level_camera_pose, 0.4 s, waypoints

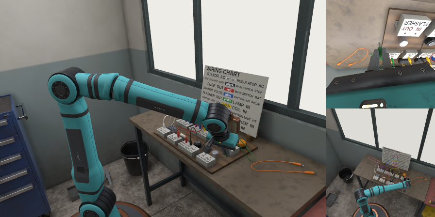R 210 562 806, 27 90 34, -78 0 62, 9. Base. Camera 658, -4 39 92, 100 10 0
R552640452527590534422500562009 B500500500

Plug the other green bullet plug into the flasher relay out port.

R541639461557568545438500579000
